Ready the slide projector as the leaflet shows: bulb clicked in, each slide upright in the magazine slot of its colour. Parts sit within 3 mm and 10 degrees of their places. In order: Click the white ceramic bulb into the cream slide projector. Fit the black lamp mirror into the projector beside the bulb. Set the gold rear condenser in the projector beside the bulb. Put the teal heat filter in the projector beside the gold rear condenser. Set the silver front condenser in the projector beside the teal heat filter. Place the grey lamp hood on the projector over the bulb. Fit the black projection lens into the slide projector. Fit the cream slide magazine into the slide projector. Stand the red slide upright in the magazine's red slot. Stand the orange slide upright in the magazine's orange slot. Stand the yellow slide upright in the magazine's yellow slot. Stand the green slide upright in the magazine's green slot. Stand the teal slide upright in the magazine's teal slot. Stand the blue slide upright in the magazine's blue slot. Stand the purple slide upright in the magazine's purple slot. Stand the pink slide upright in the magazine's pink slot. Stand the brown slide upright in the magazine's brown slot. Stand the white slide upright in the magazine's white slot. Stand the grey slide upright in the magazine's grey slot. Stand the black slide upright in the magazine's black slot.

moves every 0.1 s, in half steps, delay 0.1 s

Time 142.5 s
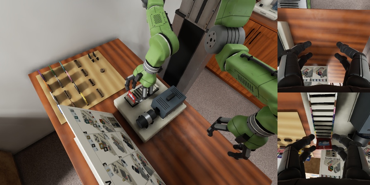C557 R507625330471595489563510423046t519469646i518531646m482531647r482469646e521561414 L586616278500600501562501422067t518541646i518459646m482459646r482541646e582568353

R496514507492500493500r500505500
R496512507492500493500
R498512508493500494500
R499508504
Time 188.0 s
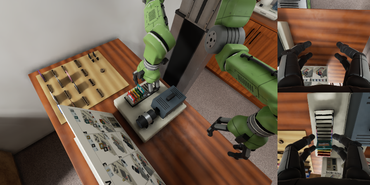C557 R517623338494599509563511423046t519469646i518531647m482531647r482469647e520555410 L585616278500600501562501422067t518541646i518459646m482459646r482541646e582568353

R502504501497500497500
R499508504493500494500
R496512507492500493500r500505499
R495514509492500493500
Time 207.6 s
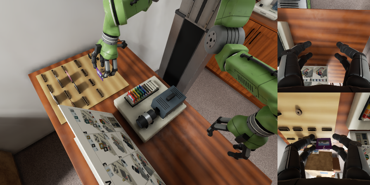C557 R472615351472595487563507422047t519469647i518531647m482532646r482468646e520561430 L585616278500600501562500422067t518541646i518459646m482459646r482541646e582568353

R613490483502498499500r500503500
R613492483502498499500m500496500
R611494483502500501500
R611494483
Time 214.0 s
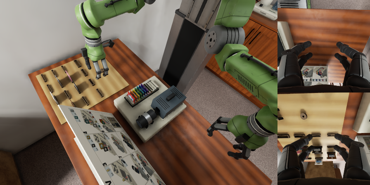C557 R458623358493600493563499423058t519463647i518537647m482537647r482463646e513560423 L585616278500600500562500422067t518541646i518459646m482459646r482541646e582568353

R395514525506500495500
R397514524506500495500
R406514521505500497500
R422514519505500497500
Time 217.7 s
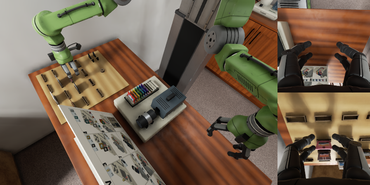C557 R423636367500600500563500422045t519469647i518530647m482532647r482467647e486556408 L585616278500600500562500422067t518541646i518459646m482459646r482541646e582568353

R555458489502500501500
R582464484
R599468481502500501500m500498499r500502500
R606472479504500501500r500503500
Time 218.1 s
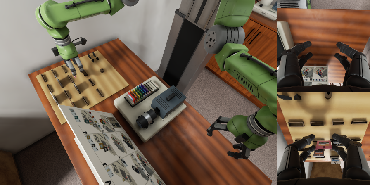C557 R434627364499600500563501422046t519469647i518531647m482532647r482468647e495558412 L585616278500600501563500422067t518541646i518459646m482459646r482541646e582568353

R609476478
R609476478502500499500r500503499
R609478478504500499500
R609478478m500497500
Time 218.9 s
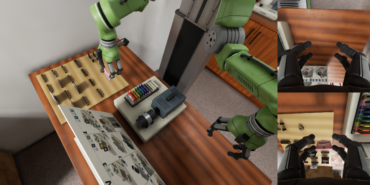C557 R480617354495600504563507422046t519469647i518531647m482532647r482468647e516556422 L585616278500600501562500422067t518541646i518459646m482459646r482541646e582568353

R611482478502500499500
R611484478502500501500
R611486478504498501500m500496499
R604490480
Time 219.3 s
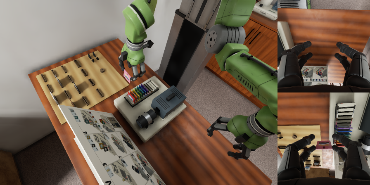C557 R507612348493600506562509422046t519469647i518531647m482532647r482468647e519553420 L585616278500600501563500422067t518541646i518459646m482459646r482541646e582568353

R592498483502500499500
R568514489r500503499
R538528492
R515532498
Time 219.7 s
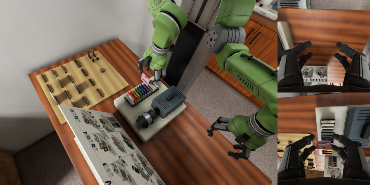C557 R523613345492599508563511423046t519469647i518531647m482531646r482468647e521552417 L586616278500600501562500422067t518541646i518459646m482459646r482541646e582568353

R503524503r500504500
R501514502
R499506502
R499504502
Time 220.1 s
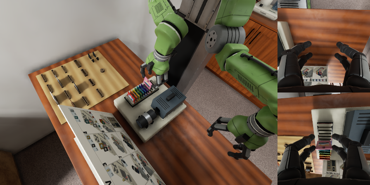C557 R525618345493599508563511423046t519469647i518531647m482531646r482468647e522554416 L585616278500600500562500422067t518541646i518459646m482459646r482541646e582568353

hold
hold
Rr500505499
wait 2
R499506502
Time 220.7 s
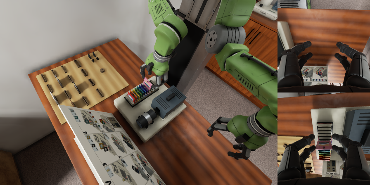C557 R525619345493599508563511423046t519469647i518531647m482531646r482468647e522554416 L586616278500600501562501422067t518541646i518459646m482459646r482541646e582568353

R498512499502500501500
R498514499
R498512499
R499514502
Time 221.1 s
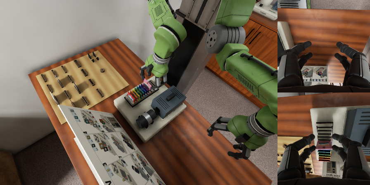C557 R524621344493599509563512423046t519469647i518531647m482531646r482469647e522554415 L586616278500600500562500422067t518541646i518459646m482459646r482541646e582568353

R499512502
R502506501m500496500
R502502499
R502504501496502499500
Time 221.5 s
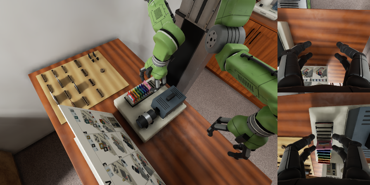C557 R524623344493599509563512423046t519469647i518531647m482532647r482469647e522555415 L585616278500600501562500422067t518541646i518459646m482459646r482541646e582568353

R499508504493502496500
R496512507492500493500
R495514509492500493500
R496514507492500493500
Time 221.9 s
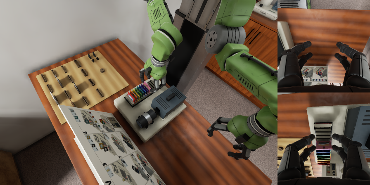C557 R524625344496600506562507422046t519469647i518531647m482532647r482469647e521556417 L586616278500600501562501422067t518541646i518459646m482459646r482541646e582568353

R496512507493500494500
R498508506m500496499
R501504502498500499500
hold
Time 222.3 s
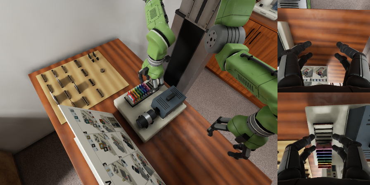C557 R524628345500600501562501422046t519469647i518531647m482532647r482469647e521558421 L585616278500600500562500422067t518541646i518459646m482459646r482541646e582568353

hold
hold
R499498502t500494500i500506500m500502499r500499500
R499496502i500507500m500504499r500497500
R499490502m500504500r500495500
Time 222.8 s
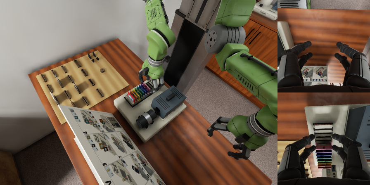C557 R524628345500600501563501422048t519468647i518532647m482532647r482469647e521558421 L585616278500600500562500422067t518541646i518459646m482459646r482541646e582568353

R499484502t500498500m500504500r500495500
R499468502
R496454501m500502500
R480458498498500501500
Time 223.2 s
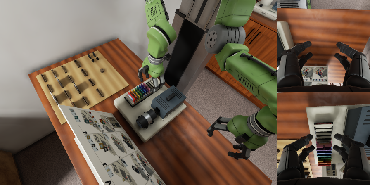C557 R524624345500600501562501422058t519463647i518537647m482536646r482464646e521557421 L585616278500600501562501422067t518541646i518459646m482459646r482541646e582568353

R456472493497500503500
R433486487496500505500
R414494481494500507500
R404504480493500508500
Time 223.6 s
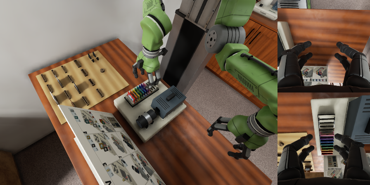C557 R515617343498600499563500422058t519463647i518537647m482537646r482463646e520555421 L586616278500600500562501422067t518541646i518459646m482459646r482541646e582568353

R398510479493500510500
R396512478493500510500
R396512478493500510500
R396514478491500510500
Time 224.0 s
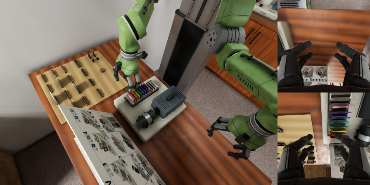C557 R490620337492599494563500422058t519463647i518537647m482537646r482463646e515557415 L585616278500600500562500422067t518541646i518459646m482459646r482541646e582568353

R396516478490500512500
R397518480492498512500
R398518479493498510500
R398520479491500510500
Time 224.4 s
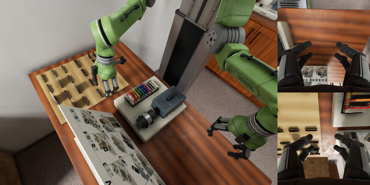C557 R467623332485598488563500423058t519463647i518537647m482537646r482463646e508558408 L585616278500600500562500422067t518541646i518459646m482459646r482541646e582568353

R400520479491500510500
R411520482493500510500
R427520485493500508500
R447520489494500507500
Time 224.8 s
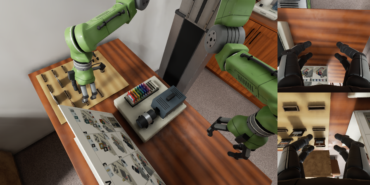C557 R447628327480597484563500423058t519463647i518537647m482537646r482463646e500557401 L585616278500600500562500422067t518541646i518459646m482459646r482541646e582568353

R462520493
R478516498496500505500
R490512499
R498508501
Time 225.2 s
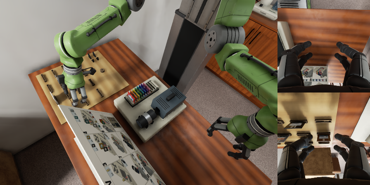C557 R439632325478596482563500423058t519463647i518537647m482537646r482463646e497557399 L585616278500600500562500422067t518541646i518459646m482459646r482541646e582568353

hold
R502500501
R502500501
hold
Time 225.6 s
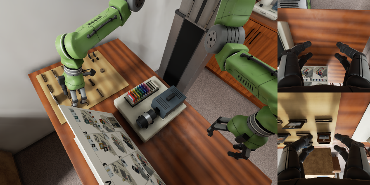C557 R439633325477595481563500423058t519463647i518537647m482537646r482463646e497557399 L585616278500600500562500422067t518541646i518459646m482459646r482541646e582568353

hold
hold
R501506502
R501514502
R502524501
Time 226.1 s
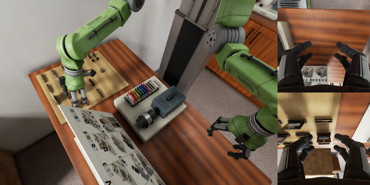C557 R439634325477595481563500423058t519463647i518537647m482537646r482463646e497558399 L585616278500600500562500422067t518541646i518459646m482459646r482541646e582568353

R500530500
R501526502
R501516502
R501506502
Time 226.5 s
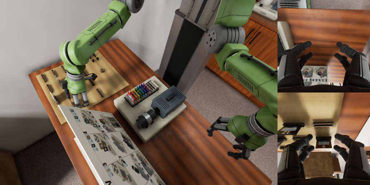C557 R439640325477595481563500423058t519463647i518537647m482537646r482463646e496558398 L585616278500600501562500422067t518541646i518459646m482459646r482541646e582568353

R499502502
hold
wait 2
Rt500505500i500495500m500495500r500505500
hold
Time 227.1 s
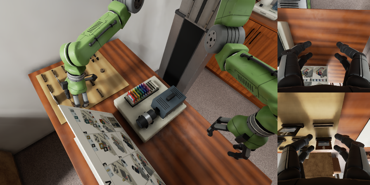C557 R439641325477595481563500423058t519463647i518537647m482537646r482463646e496558397 L585616278500600501562500422067t518541646i518459646m482459646r482541646e582568353

Rt500505500i500495500r500505500
R501498502i500497500m500497500r500503500
Rt500506499i500491499m500492499r500509499
Rt500501500i500499500m500498500r500501500
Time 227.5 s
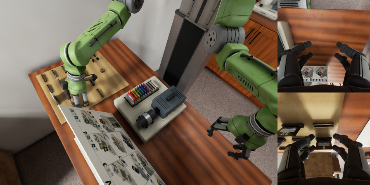C557 R439641325477595481563500423048t519468647i518532647m482533646r482468647e496558397 L585616278500600500562500422067t518541646i518459646m482459646r482541646e582568353

R501494502
R501486502
R501474502
R505460504t500499500
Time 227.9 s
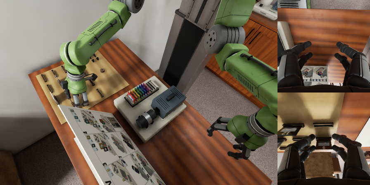C557 R439640325477595481563500423045t519470647i518531647m482532646r482468647e497558398 L585616278500600501562500422067t518541646i518459646m482459646r482541646e582568353

R523454507r500502500
R546454513502500501500m500498501
R569458520
R587460523504502501500
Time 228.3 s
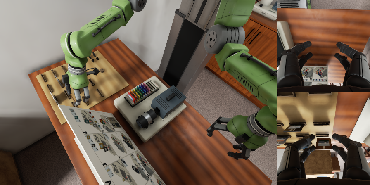C557 R444631326476595481563500423046t519469647i518531647m482532647r482468647e501558402 L585616278500600501562500422067t518541646i518459646m482459646r482541646e582568353

R597464524
R601466525504500501500m500498499e545510545 Le500498500
R601470525504500501500r500503500
R600472527504500501500m500498499
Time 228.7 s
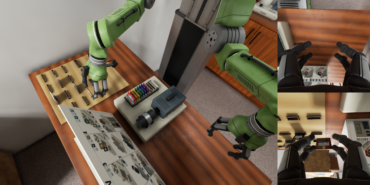C557 R464622331475595483563503422046t519469647i518531647m482532647r482468647e512560412 L586616278500600501563500422067t518541646i518459646m482459646r482541646e582568353

R600472527504500501500r500503499
R603472526504500501500m500497499
R605472526504500501500
R604474528504500501500
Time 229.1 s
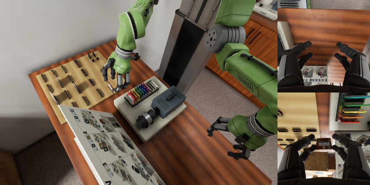C557 R486616337473595485563506422046t519469647i518531647m482532647r482469647e518560422 L585616278500600501562500422067t518541646i518459646m482459646r482541646e582568353

R604476528504500499500
R605478526504500499500
R601486525504500501500
R597496524504500501500r500503500
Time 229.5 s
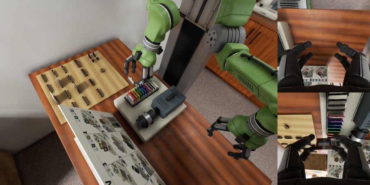C557 R511610343471595487563509423046t519469647i518531647m482532646r482468646e521556427 L585616278500600501562500422067t518541646i518459646m482459646r482541646e582568353

R581510522
R558530517502500499500
R535542510502500499500r500504500
R515542504m500497500
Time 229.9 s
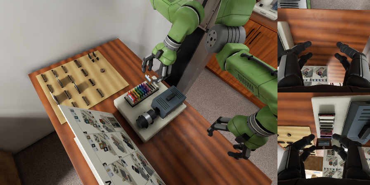C557 R525613346470595489562511423046t519469647i518531647m482532646r482468647e521556427 L586616278500600500562500422067t518541646i518459646m482459646r482541646e582568353

R503534503r500504499
R499524504
R499514502
R501506502
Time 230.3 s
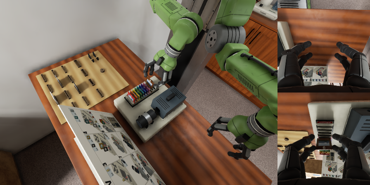C557 R527620347470595490563511423046t519469647i518531647m482532647r482469647e522558426 L585616278500600500562500422067t518541646i518459646m482459646r482541646e582568353

R501502502
Rm500496499
hold
Rm500495499
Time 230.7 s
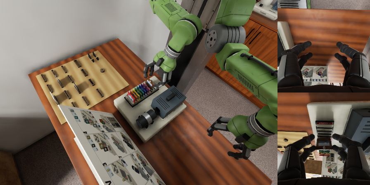C557 R527621347470595490563511423046t519469647i518531647m482532647r482469646e522558427 L586616278500600500562500422067t518541646i518459646m482459646r482541646e582568353

hold
hold
R496506501
R494514498499500498500
R496514499
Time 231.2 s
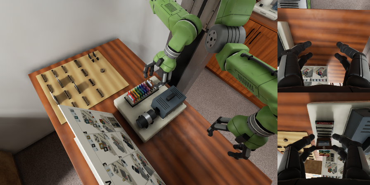C557 R527622347470595490563511423046t519469647i518531647m482532647r482469646e522558426 L586616278500600500562500422067t518541646i518459646m482459646r482541646e582568353

R499512502
R502508501
R502504499
R502504501496500499500r500503500
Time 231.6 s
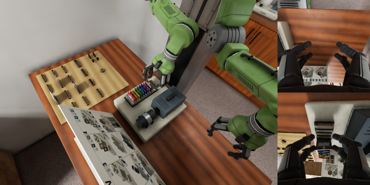C557 R527625346471595489563510423046t519469647i518531647m482532647r482469646e522559426 L585616278500600500562500422067t518541646i518459646m482459646r482541646e582568353

R499508504493500496500
R496512505492500493500m500495500
R496514507492500493500
R496514507492500493500r500504499
